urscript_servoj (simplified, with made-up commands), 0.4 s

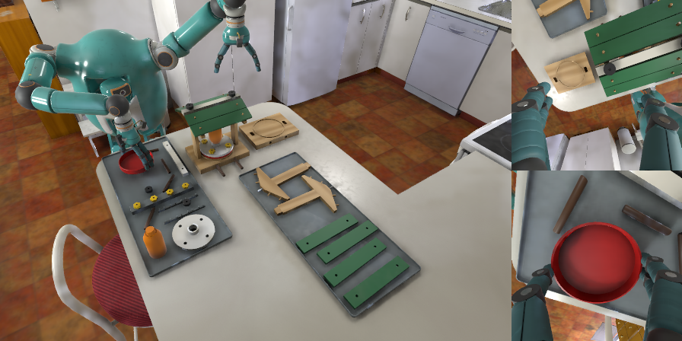R joints 105 17 -77 75 -86 87 -150, 443 108 55, 0 0 -100, 65 76 0, 120, tips 0 -69 146, 12 68 148, -12 68 147. L joints 17 128 8 78 -55 108 -90, 336 519 340, 0 0 -100, 0 -100 0, 126, tips 0 75 145, 12 -74 147, -12 -74 147. Torso joints 470. Base. Camera 1425 423 874, -72 11 -69, 15 99 0
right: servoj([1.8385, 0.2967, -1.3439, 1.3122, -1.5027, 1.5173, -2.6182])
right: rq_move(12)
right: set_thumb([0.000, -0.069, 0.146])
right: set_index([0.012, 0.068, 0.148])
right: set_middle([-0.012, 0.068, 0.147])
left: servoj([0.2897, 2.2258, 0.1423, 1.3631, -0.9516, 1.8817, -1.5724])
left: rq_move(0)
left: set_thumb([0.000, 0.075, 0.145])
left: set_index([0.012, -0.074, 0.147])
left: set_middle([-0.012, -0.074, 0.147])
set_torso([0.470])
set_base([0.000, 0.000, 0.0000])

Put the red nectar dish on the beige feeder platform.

right: servoj([1.9205, 0.5167, -1.2522, 1.4240, -1.3822, 1.6549, -2.5044])
right: rq_move(42)
right: set_thumb([0.000, -0.052, 0.150])
right: set_index([0.012, 0.055, 0.150])
right: set_middle([-0.012, 0.054, 0.150])
